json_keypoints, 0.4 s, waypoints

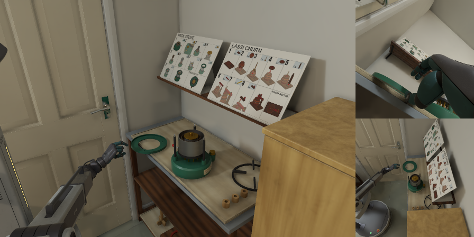R 380 684 47, 90 31 -30, 29 9 95, 40, tips 15 20 122, 24 75 123, 7 75 123, -8 31 78, -19 33 70. Base. Camera 268 -630 845, 29 86 -43, 94 -33 -3
{"arm": {"points": [271.5, 647.5, 82.7, 371.3, 681.7, 18.1, 388.3, 687.2, 75.1], "thumb": [15.2, 20.1, 121.9], "index": [23.6, 75.0, 122.8], "middle": [6.7, 74.7, 123.2], "ring": [-8.5, 30.9, 78.1], "little": [-18.5, 32.5, 70.3]}, "base": [0.0, 0.0, 0.000]}

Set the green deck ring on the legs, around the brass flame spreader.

{"arm": {"points": [280.2, 662.0, 37.4, 393.6, 692.6, -1.3, 397.9, 694.0, 57.7], "thumb": [15.3, 21.1, 121.9], "index": [23.5, 74.2, 122.8], "middle": [6.7, 73.9, 123.1], "ring": [-8.5, 31.3, 77.1], "little": [-18.3, 32.7, 70.8]}}
